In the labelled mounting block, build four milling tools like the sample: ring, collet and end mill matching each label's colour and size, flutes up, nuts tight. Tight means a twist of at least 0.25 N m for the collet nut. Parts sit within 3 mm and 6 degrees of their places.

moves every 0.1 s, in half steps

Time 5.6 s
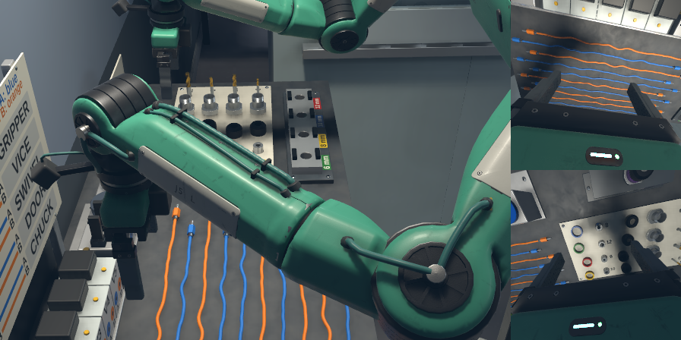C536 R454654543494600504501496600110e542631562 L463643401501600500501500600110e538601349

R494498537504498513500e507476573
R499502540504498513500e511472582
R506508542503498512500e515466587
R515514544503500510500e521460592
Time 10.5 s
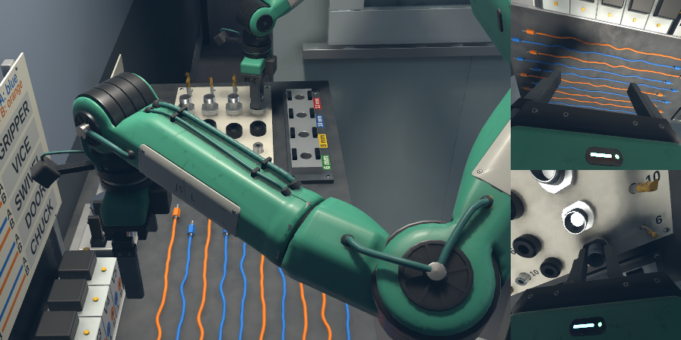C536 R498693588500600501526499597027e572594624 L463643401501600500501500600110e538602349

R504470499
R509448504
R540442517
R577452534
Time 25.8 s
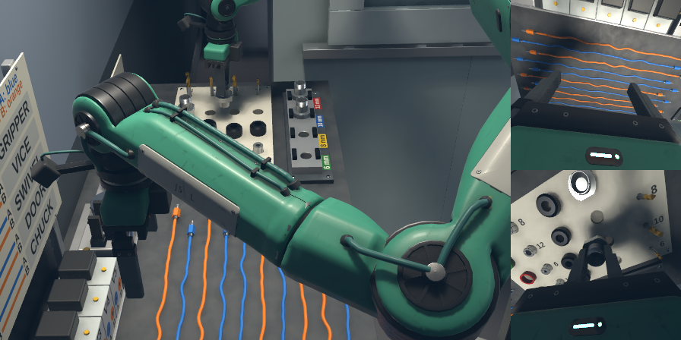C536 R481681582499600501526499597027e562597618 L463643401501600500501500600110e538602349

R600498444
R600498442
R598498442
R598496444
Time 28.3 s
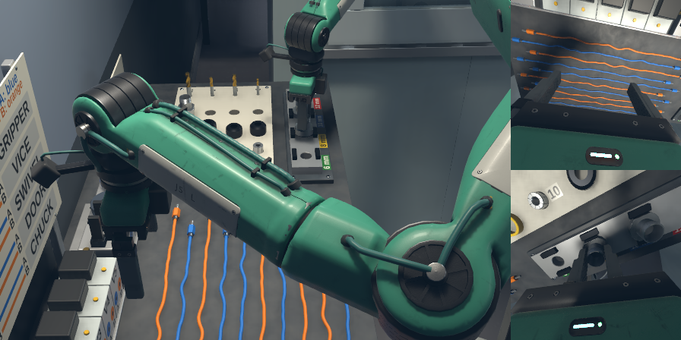C536 R524690558500600501526500597027e578598624 L463643401501600500501500600110e538602349

R502508499
R502506499
hold
hold
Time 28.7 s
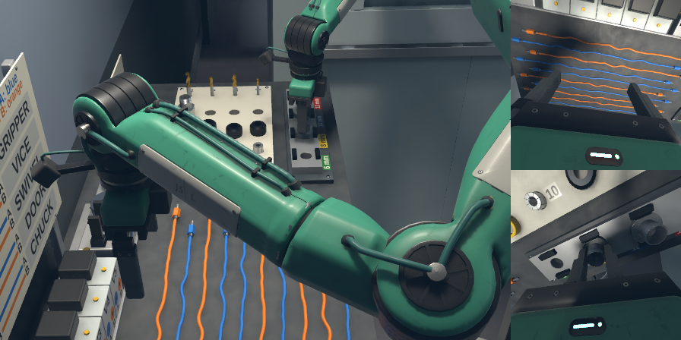C536 R524691558500600501526499597027e578599623 L463643401501600500501500600110e538602349

R502496499
hold
hold
hold
R502498499500500500512
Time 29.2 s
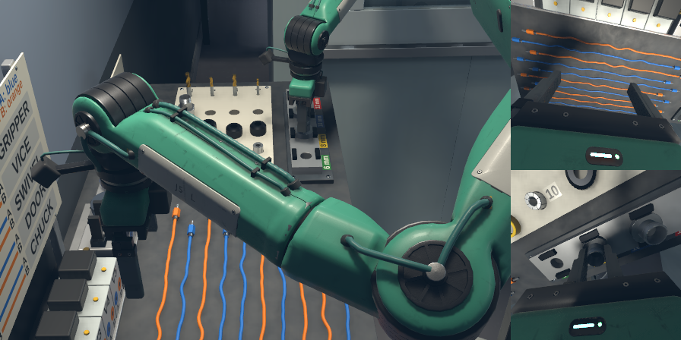C536 R524691558500600501526499597027e578599623 L463643401501600500501500600110e538602349

hold
hold
hold
R494498502500500500504
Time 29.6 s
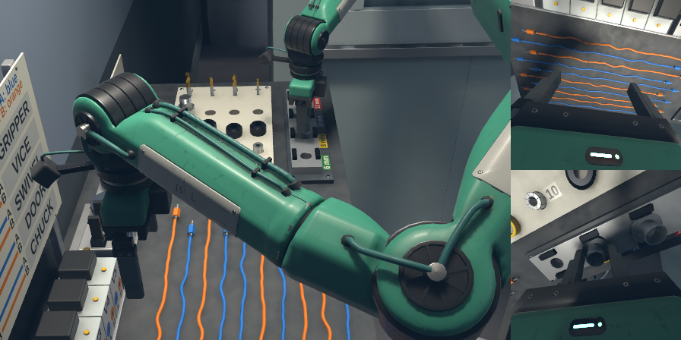C536 R524691558500600501526499597043e578599623 L463643401501600500501500600110e538602349

R476498511
R452496522
R428492531
R413488538
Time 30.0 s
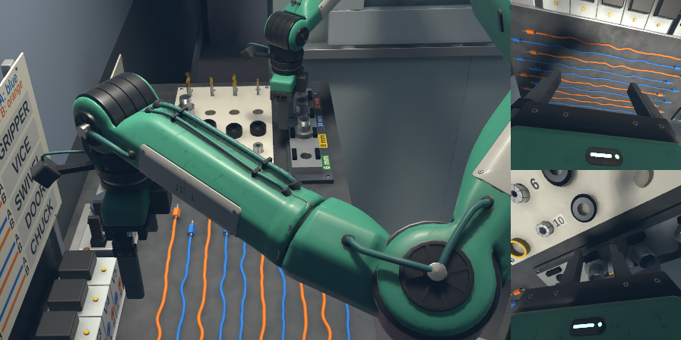C536 R511690563500600500526499597043e575599622 L463643401501600500501500600110e538602349

R407486540
R408486541
R408486541
R408486541
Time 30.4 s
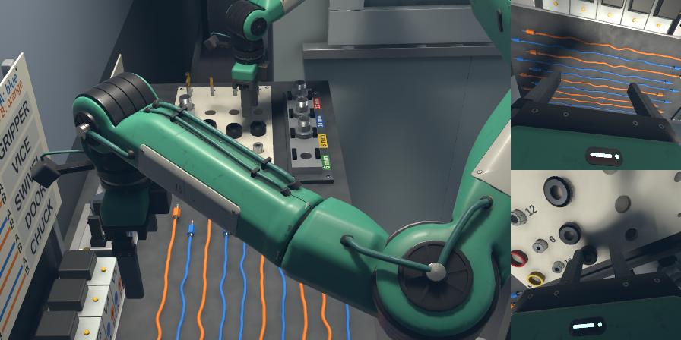C536 R491688572500600500526500597043e567600619 L463643401501600500501500600110e538602349

R407486540e448504473
R406484542e444502471
R407484540e444504466
R409486539e441506461
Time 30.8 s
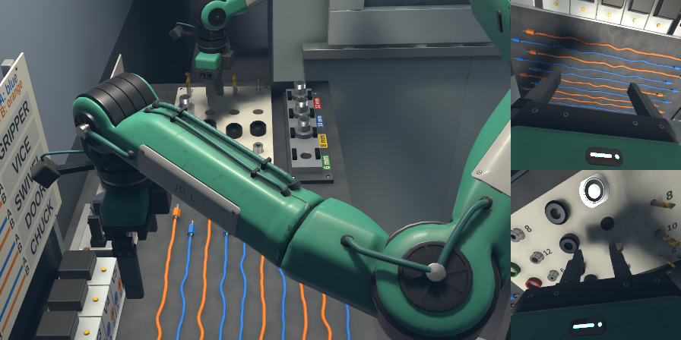C536 R471685581501600500526500597043e556601613 L463643401501600500501500600110e538602349

R410488541e437504456
R421492536e441502455
R439498526
R463504517
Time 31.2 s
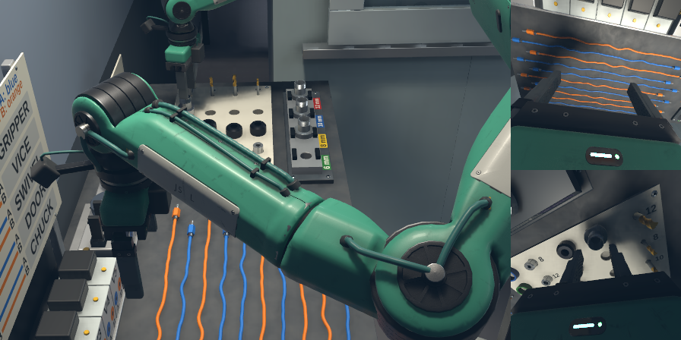C536 R456685587501600500526500597043e544601605 L462643401501600500501500600110e538602349

R486502508
hold
hold
hold
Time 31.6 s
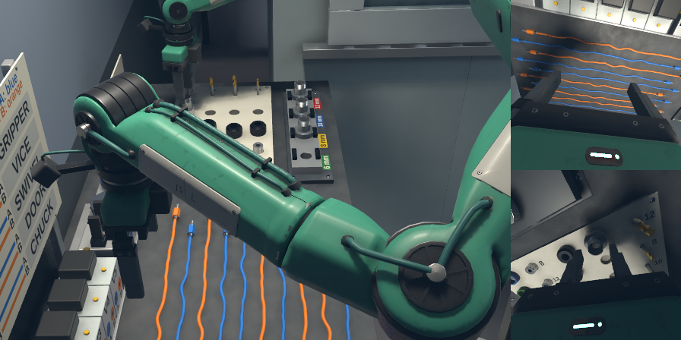C536 R454685588500600500526500597043e542601603 L463643401501600500501500600110e538602349

R502522499
R501542498
R501540498
R500522500
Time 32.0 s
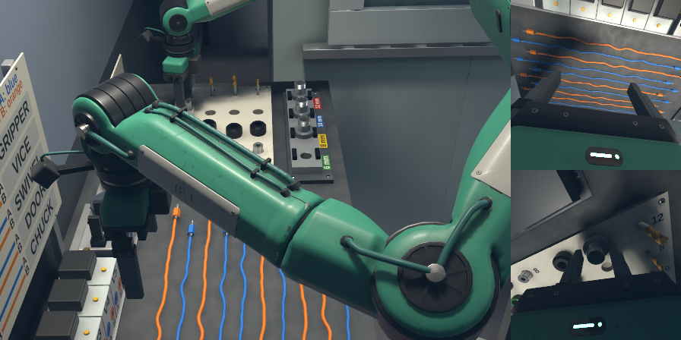C536 R454692588500600500526500597043e541604600 L462643401501600500501500600110e538602349

hold
R504500499
hold
R502498499501500502472
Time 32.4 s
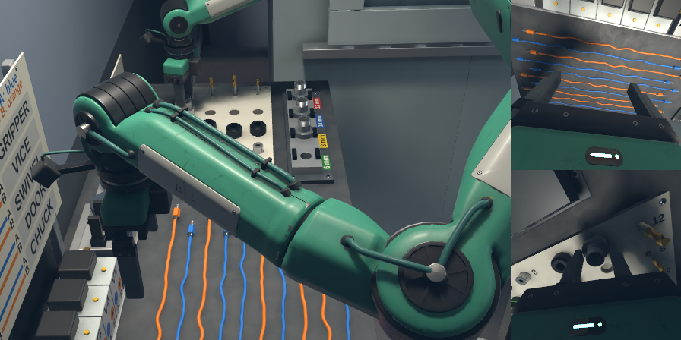C536 R454693588500600500526500597041e541605600 L463643401501600500501500600110e538602349

R501498498
R503498497500500500500
R504498499
R504494499
R504472499
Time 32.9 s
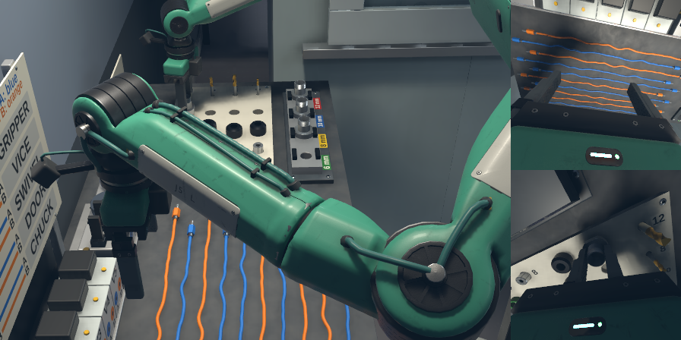C536 R454693588500600501526499597027e542605600 L463643401501600500501500600110e538602349

R507446494
R533438476
R562444455
R585466440e546488543
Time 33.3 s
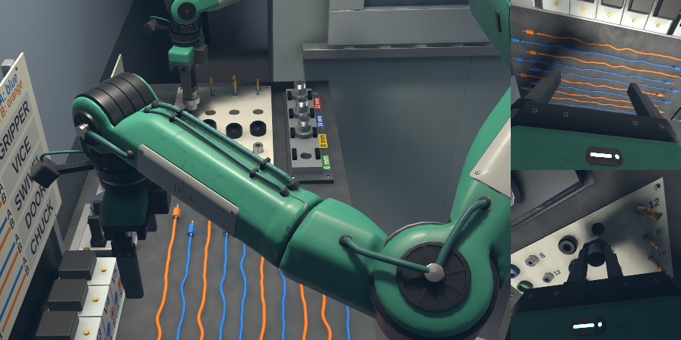C536 R460683583500600501526499597027e548601607 L462643401501600500501500600110e538602349

R591486434e543494533
R592498431e538500524
R592498429
R592498431
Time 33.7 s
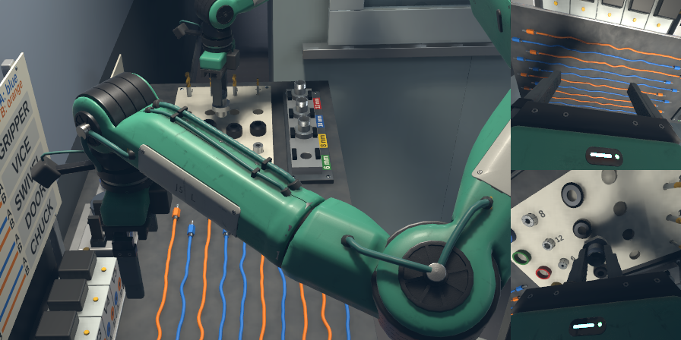C536 R479681569499600501526499597027e557600614 L463643401501600500501500600110e538602349

R594498431
R592498431
R592498429
R592496429
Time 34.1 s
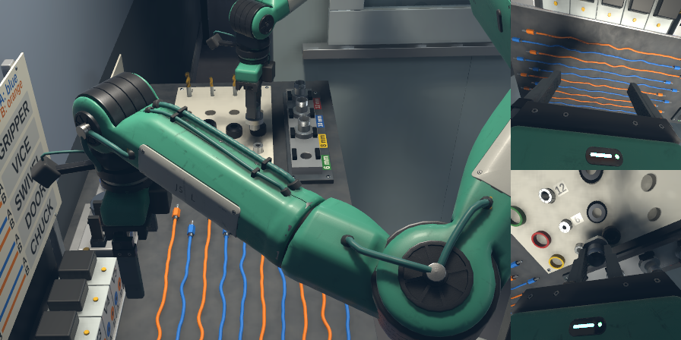C536 R498681555499600501526499597027e564602617 L463643401501600500501500600110e538602349

R591496432
R591500432e511516495
R585502436
R569510451
